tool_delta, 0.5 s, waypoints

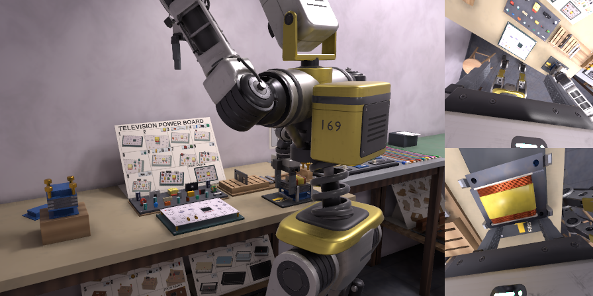R 220 443 1298, 0 100 0, 46 0 -89, 70. L -90 -2 1164, 0 100 0, 70 0 72, 110. Base. Camera 489, 0 22 98, 100 2 0

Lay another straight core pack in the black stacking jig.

R525445433500500500500 L500500500 B500500500
